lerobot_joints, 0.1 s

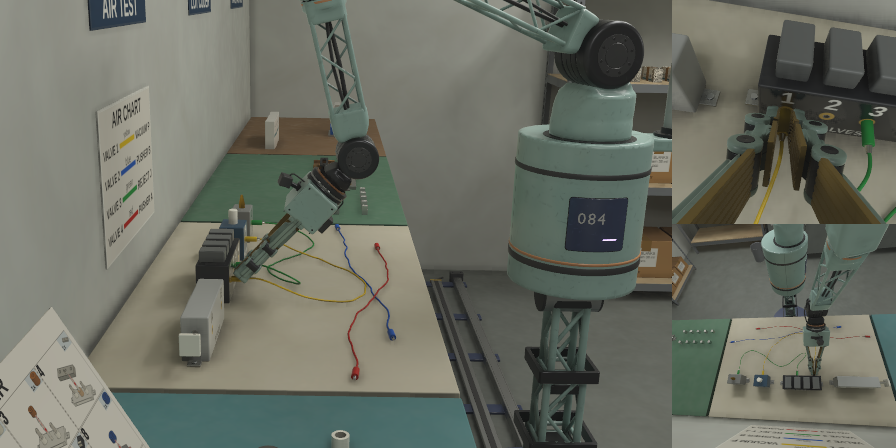R joints 77 62 132 11 -56 4, 146 -740 917, -1 -68 -74, -100 1 0, 11. Torso joints 342. Base. Camera 1775 -593 1484, -96 2 -27, 2 100 2
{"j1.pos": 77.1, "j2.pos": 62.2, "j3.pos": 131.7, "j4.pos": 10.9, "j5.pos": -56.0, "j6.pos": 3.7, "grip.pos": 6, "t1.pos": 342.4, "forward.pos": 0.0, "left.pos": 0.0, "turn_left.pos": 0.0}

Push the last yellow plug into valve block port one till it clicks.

{"j1.pos": 77.2, "j2.pos": 62.6, "j3.pos": 130.7, "j4.pos": 10.8, "j5.pos": -56.5, "j6.pos": 3.5, "grip.pos": 0, "t1.pos": 342.4, "forward.pos": 0.1, "left.pos": -0.1, "turn_left.pos": 0.0}
